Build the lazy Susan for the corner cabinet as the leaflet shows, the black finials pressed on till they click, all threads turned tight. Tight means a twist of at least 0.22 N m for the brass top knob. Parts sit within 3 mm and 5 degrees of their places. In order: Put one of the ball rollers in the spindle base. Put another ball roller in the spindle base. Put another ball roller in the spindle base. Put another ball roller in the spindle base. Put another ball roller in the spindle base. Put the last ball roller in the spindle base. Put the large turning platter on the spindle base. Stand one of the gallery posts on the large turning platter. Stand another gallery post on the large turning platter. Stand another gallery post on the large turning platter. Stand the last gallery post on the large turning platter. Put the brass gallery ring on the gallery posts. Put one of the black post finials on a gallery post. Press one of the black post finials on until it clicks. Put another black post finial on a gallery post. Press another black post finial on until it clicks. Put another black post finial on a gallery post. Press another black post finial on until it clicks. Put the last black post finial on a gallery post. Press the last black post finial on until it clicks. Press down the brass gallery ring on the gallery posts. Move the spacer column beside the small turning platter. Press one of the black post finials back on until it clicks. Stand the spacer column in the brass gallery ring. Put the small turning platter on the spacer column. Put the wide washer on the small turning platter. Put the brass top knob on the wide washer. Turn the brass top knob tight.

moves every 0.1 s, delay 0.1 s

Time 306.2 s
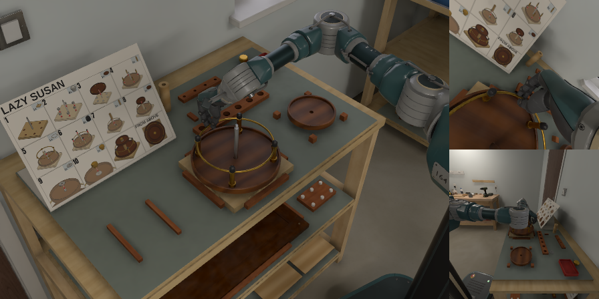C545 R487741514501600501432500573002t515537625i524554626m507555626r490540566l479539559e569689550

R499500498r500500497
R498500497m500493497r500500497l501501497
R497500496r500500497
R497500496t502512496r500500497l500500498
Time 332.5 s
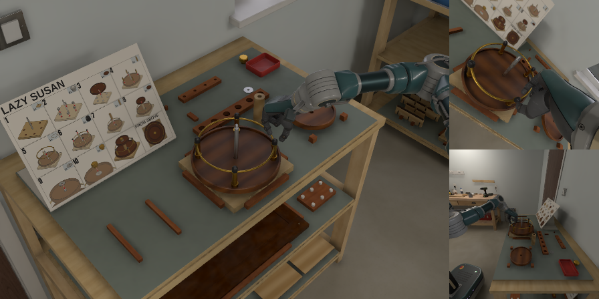C545 R531733494500600500423500563013t515526624i515565625m506543574r490541566l479539559e629694505

Rt500503501i500498501l500500501
Rt500504500i500495500
Rt500505500i500494500m500499500
Rt500506500i501494500r500501500
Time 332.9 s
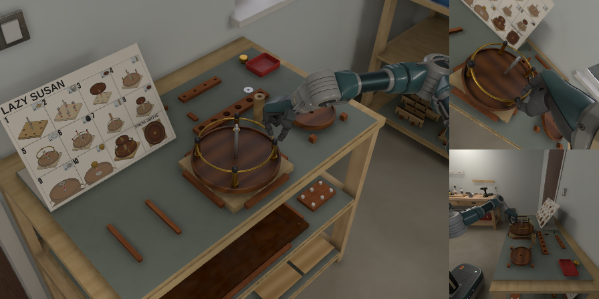C545 R531733494500600500423500563006t515531625i515560626m506544574r490540566l479539560e629694505

Rt500505500i501494500
Rt500505500i501494500
Rt500505500i501495500
Rt500505500
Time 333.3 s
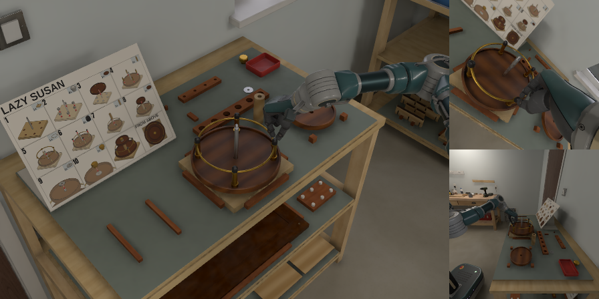C545 R531733494500600500423500563000t515537625i516554626m506543574r490540566l479539560e629694505

R501502500
R501504500500500499500t500508497i501491497m500500499r500500499l500500499
R501504500t502517493i503481492m500500497r500500497l501500497
Rt501510496i502489496
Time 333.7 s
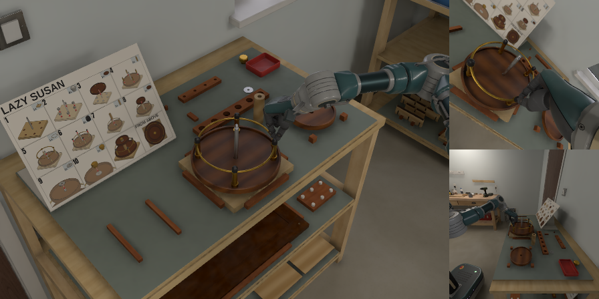C545 R531734494501600500423501563000t515541625i517551626m506543574r490541566l478539560e629694505

Rt501504499i501495499m500500497r500500497l501501497
Rt501503499i501496499m500500497r500500497l500500497
Rm500500497r500500497
Rt500504498i500497499r500501498l500501498
Rm500501499
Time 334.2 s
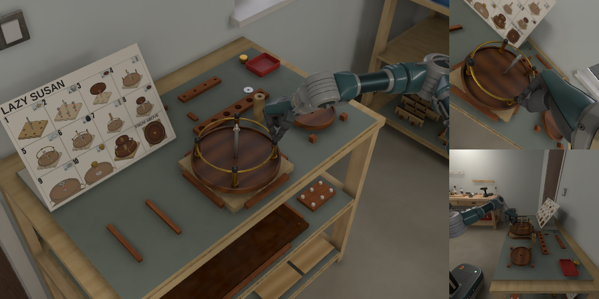C545 R531734494501600500423501563000t515539625i517550625m506543569r490540561l479539555e629694505

Rl500501500
hold
R500501500
R499504501
R499507501
R500508499
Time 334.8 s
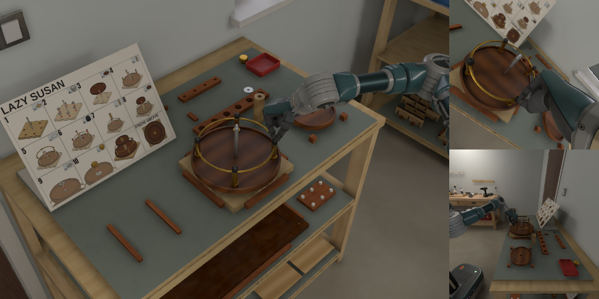C545 R531735495501600500423501563000t514540624i517551626m506544568r490541561l478541555e629694505

R501510499t502514495i503487495
R501512499t503524490i504477489m500500499r500500499l500500499
R501512500t503522491i503479490m500500498r500501498
R501511500t502523491i501478489m500500497l500500498
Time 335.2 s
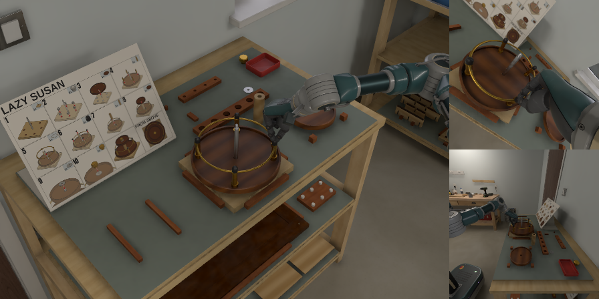C545 R531736495499600500423499563000t514540624i519549625m506544568r490541560l478541554e630693505

R502511499t504523490r500501498
R502512498t504518493i503483492
R501511498t503512496i502488495
R500511498t503507498i501493497m500500502r500499502l501500501
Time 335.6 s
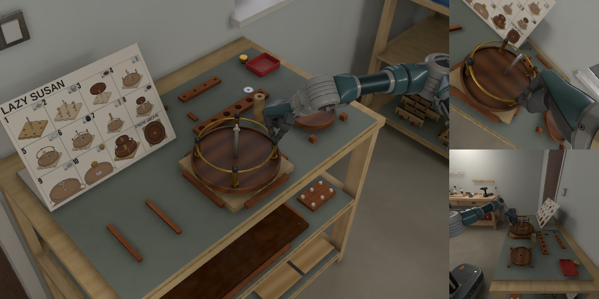C545 R531736495499600500423499563000t513540624i517549625m506544565r490542558l478541553e630693505

R499512500m500500503l501500502
R500512501t503508498m500500503r500499503l501499503
R501511500
R502511499m500500502r500500502
